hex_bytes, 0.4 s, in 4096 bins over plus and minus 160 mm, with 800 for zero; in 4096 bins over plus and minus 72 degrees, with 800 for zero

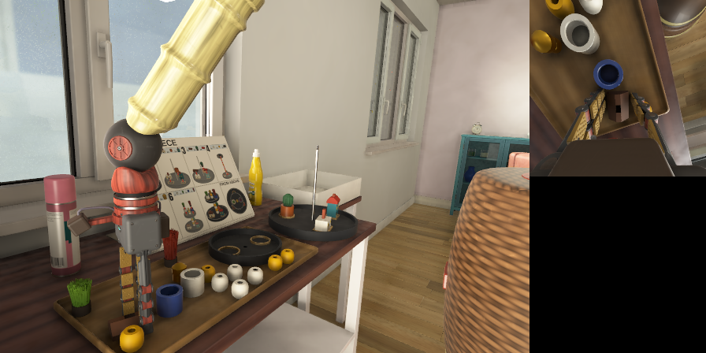R -193 331 486, 1 100 0, 56 0 -83, 54. Base. Camera 361, 1 19 98, 100 -4 0

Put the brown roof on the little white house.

800800800800800800B16800800800
